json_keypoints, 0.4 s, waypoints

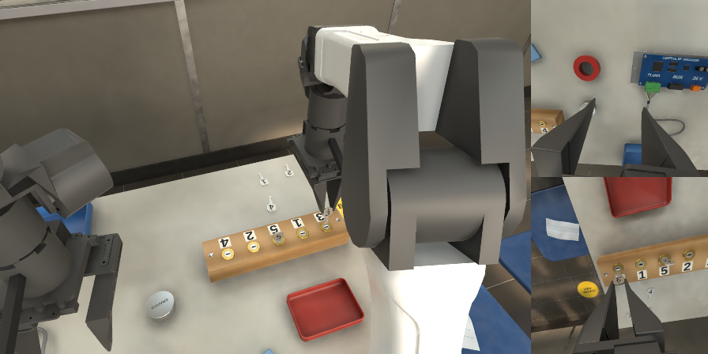R 420 -367 85, 3 1 -100, -8 100 1, 17. L 268 -5 107, 0 -1 -100, 5 100 -1, 75. Camera 84 -195 492, 72 -15 -68, -22 -97 -2
{"right": {"points": [416.6, -368.4, 204.9, 421.6, -385.8, 84.8, 418.6, -349.1, 85.0]}, "left": {"points": [267.3, -4.3, 227.3, 270.1, 42.2, 106.9, 265.7, -52.7, 107.7]}}

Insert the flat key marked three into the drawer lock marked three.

{"right": {"points": [416.8, -368.6, 202.1, 421.9, -383.4, 82.0, 419.2, -351.9, 82.2]}, "left": {"points": [267.3, -4.3, 227.3, 270.0, 42.1, 106.9, 265.6, -52.8, 107.7]}}
